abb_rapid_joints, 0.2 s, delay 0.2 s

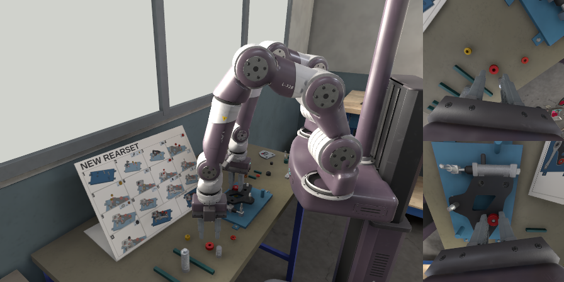R joints -32 24 37 104 0 15 130, 335 -17 55, 0 0 -100, 99 -13 0, 25. L joints 13 23 35 108 1 14 90, 367 260 61, 0 -1 -100, -97 -26 0, 35. Torso joints 734. Base. Camera 204 871 623, 23 -89 -39, -97 -25 0
T_ROB_R: MoveAbsJ [-32.0,23.8,36.8,104.3,-0.2,15.4,129.9], vmax, fine, tool0;
T_ROB_R: g_MoveTo 24.6;
T_ROB_L: MoveAbsJ [13.2,22.9,34.7,108.4,1.2,13.9,90.5], vmax, fine, tool0;
T_ROB_L: g_MoveTo 34.9;
Set_torso [734.2];
Set_base [0.0,0.0,0.0];

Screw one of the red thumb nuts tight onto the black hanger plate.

T_ROB_R: MoveAbsJ [-31.9,23.8,36.7,104.3,0.3,15.5,146.9], vmax, fine, tool0;
T_ROB_R: g_MoveTo 0.0;
Set_base [0.2,0.1,0.0];
